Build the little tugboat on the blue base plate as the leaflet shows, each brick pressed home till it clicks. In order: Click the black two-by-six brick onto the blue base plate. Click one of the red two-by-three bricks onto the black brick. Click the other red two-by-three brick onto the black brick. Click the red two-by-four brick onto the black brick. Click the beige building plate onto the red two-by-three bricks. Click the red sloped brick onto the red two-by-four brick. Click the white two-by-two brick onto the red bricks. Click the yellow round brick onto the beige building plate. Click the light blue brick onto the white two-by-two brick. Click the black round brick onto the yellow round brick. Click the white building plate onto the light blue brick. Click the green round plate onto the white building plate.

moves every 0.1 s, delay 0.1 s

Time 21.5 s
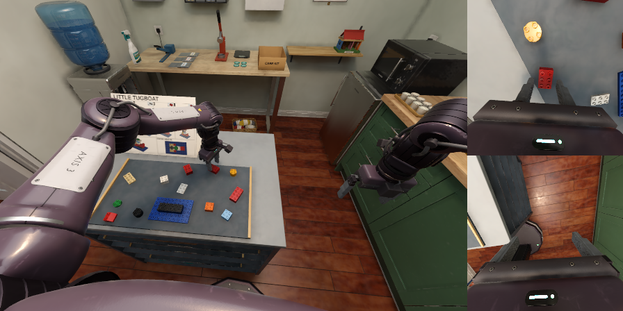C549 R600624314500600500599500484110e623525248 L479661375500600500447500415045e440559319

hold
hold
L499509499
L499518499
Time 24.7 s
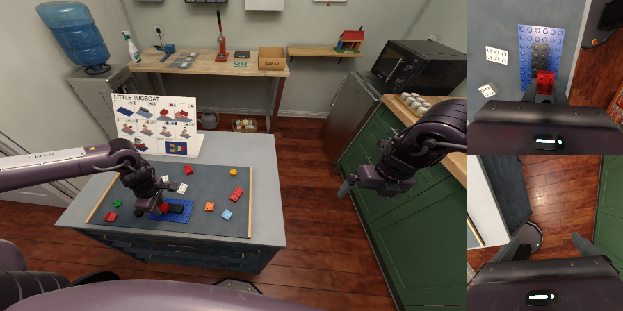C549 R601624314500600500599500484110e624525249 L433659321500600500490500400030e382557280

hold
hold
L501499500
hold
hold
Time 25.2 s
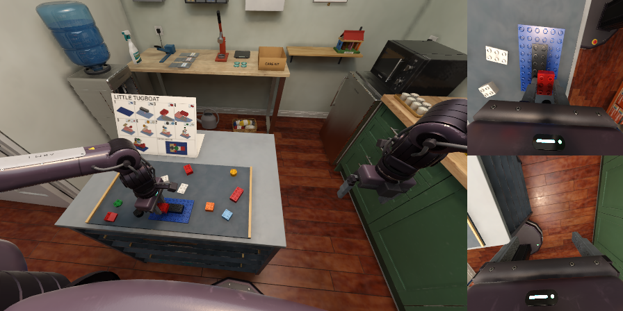C549 R601624314500600500599500484110e624525249 L434659321500600500490500400030e382557280

hold
L500504499
L500507499
L501506499
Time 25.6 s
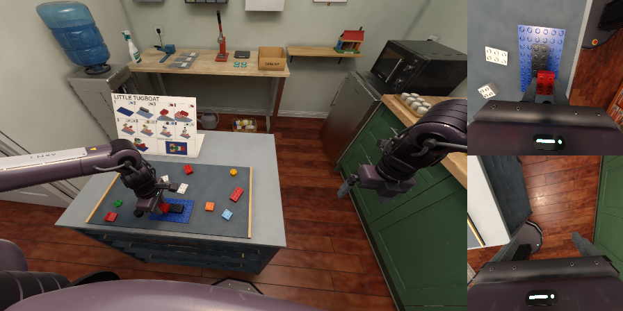C549 R601624314500600500599500484110e624525249 L434660321500600500490500400030e382557280

L501503499
L499501500
L498500500
L498500498
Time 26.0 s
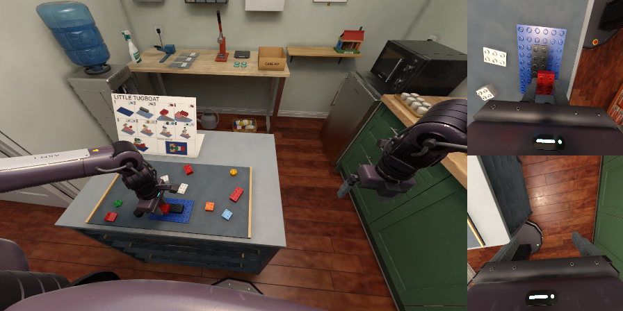C549 R601624314500600500599500484110e624525249 L434661322500600500490500400030e382558281

L499500497
L501500499
L502500501
L500500500
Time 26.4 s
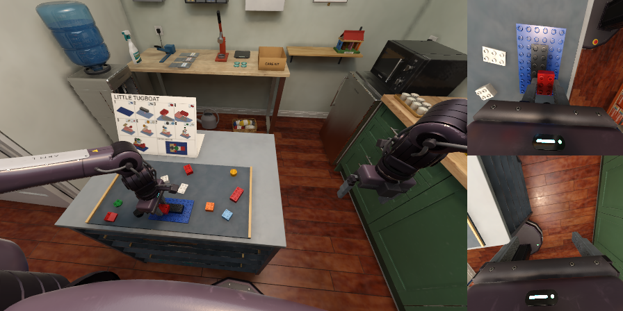C549 R601624314500600500599500484110e624525249 L434661322500600500490500400030e382558281

L498500499
L498502498
L500504498
L500506498
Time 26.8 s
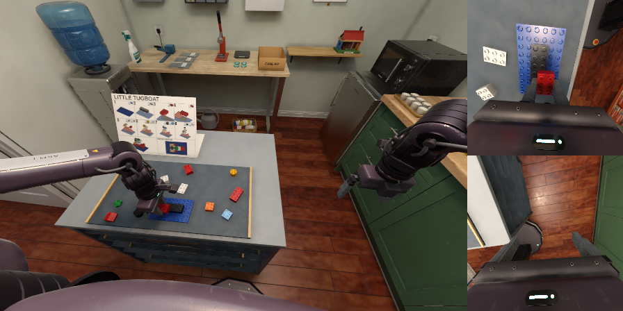C549 R601624314500600500599500484110e624525249 L433661322500600500490500400030e382558281

L500508498
L500506498
hold
L500504498
L500502498
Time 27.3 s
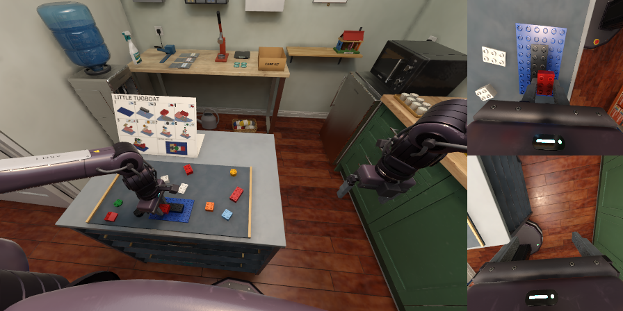C549 R601624315500600500599500484110e623525250 L433662322500600501490500400030e382558282

L500501498
hold
hold
L500501498500500499512
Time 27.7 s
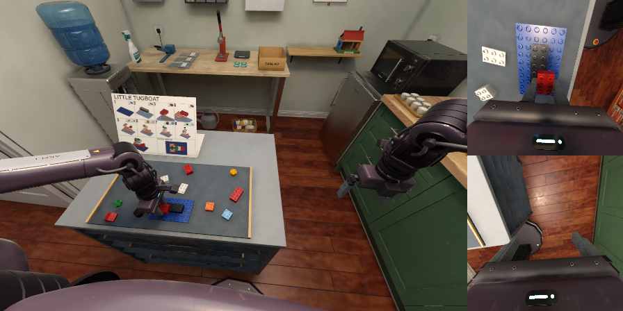C549 R601624314500600500599500484110e624525249 L434662322500600500490500400030e382558281

Le502497504
hold
hold
hold
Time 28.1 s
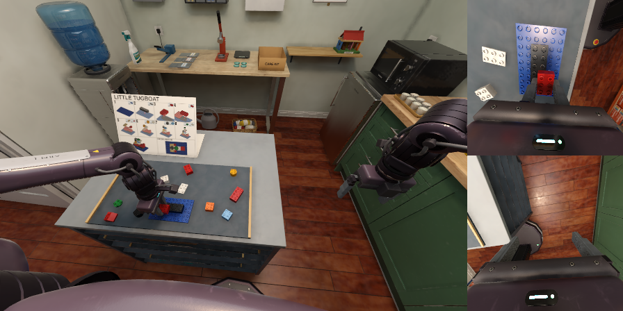C549 R601624314500600500599500484110e624525249 L433662322500600500490500400037e382558281

L500499499500500500500
L500495499
L501488499
L502483506500498500519
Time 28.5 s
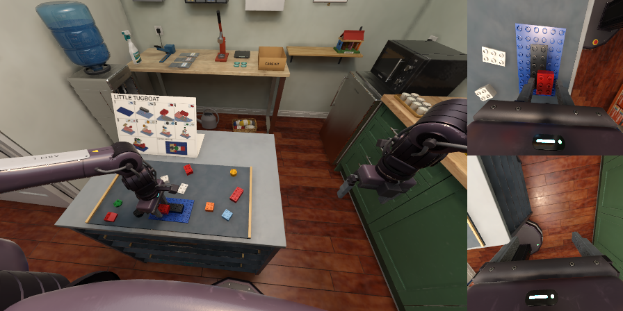C549 R601624314500600500599500484110e624525249 L434661321500600500490500400042e382558281

L505482518500494500500
L508486531500490500500
L511493542500487500500e521492532
L512498547500486500500e527494536
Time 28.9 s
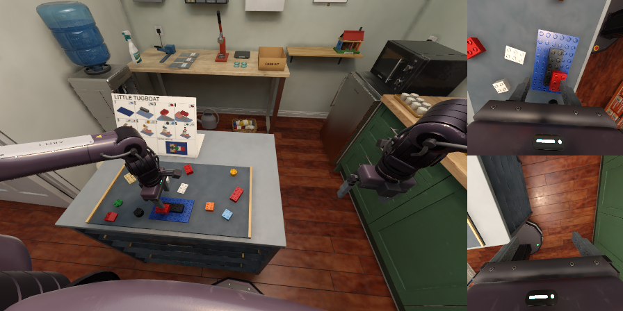C549 R601624314500600500599500484110e624525250 L436655332500600500502500400061e385556285

L512500548500486500500e530497535
L513503546500485500500
L513505546501485500500
L511507544501486500500
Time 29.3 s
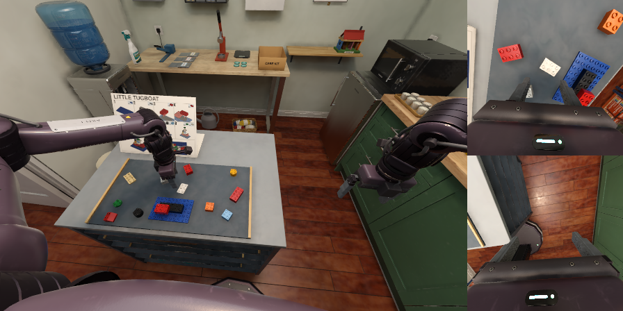C549 R601624314500600500599500484110e624525249 L442655353500600499524499403061e397554300

L510508541500486500500
L509509534500486500500
L506509524501489500500
L503507514501493500500
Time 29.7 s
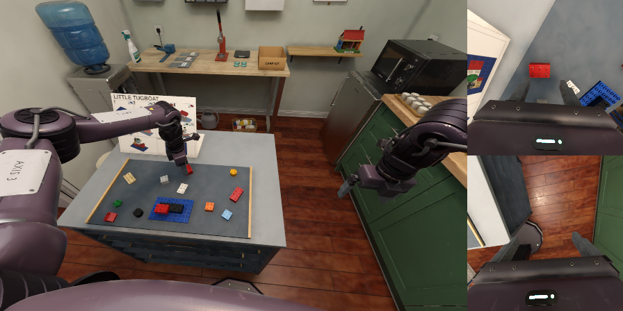C549 R601624314500600500599500484110e624525248 L446659371500600499544499410061e412559310

L501504506
hold
L499500499
hold
